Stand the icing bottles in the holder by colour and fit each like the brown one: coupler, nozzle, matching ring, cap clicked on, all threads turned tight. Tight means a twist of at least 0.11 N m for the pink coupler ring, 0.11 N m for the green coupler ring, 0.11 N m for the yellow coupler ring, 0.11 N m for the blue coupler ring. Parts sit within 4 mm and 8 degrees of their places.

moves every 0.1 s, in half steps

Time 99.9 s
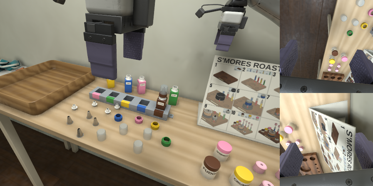C531 R577528385500600500536500593094e652508366 L494523310500600500536500593094e531477237

R500500500500500500462 L500500500500500500462
R502500490 L510500493500506500500
R507498475 L525500480500518500500
R515498451 L549502462500534500500
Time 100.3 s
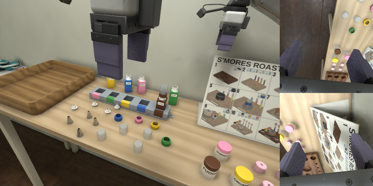C531 R578528382500600500536500593077e653508365 L497523307500600500543500590077e532478234

R522496432 L568504447500546500500
R526494418 L584506438500556500500
R527494414 L589504431500562500500
R528494411e533498471 L590504430499564499500
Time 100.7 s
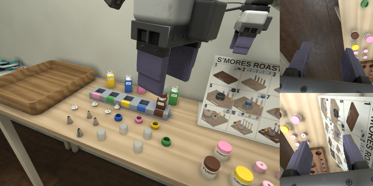C531 R582527368500600500536500593056e658508356 L512524296499600500571500570056e535479218

R528494411e533494492 L593504430499562499500
R526494418e529494506 L593504433499562499500
R524496422e522494510 L592504431500564500500
R519496437e515496514 L590504430500564500500
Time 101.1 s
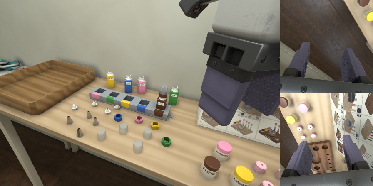C531 R588526349500600500536500593056e664507356 L533525281499600500596501527056e539476201

R515498457e506496513 L593504430500564497500
R507498478e502498509 L589504434499560499500
Re500500503 L578502441500554500500
R499500499 L562502452500544500500
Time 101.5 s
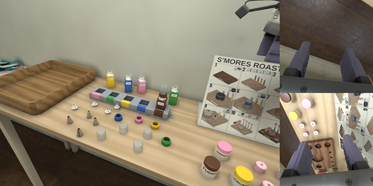C531 R589526345500600500536500593056e665507358 L550525267499600500599501486056e544471187

L543502467499530499500
L522500483499516499500
L509500492
L501500499500502500500
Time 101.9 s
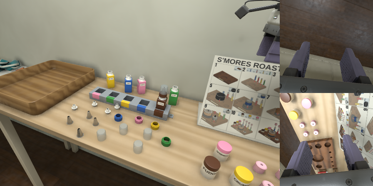C531 R589526345500600500536500593056e665507357 L555526264500600500597500476056e546469183

hold
hold
B501500498
B504500493
B508500486
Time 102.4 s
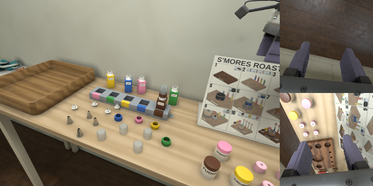C531 R589526345500600500536500593056e665507357 L554526265500600500597500475056e545469184

B513500478
B518500471
B523501464
B527502457
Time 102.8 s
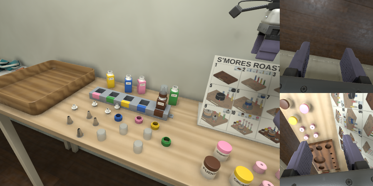C531 R587526351500600500543500590056e664507357 L546526273500600500595500468056e531469194

B532502450
B537503444
B541506439
B545509434
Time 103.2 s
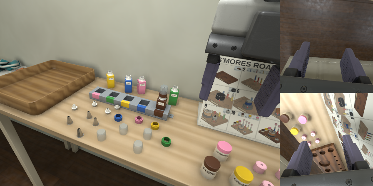C531 R584526361500600500557500582056e660507356 L531526291500600500588500453056e504469215

B550512429
B554516424
B557520420
B559524417
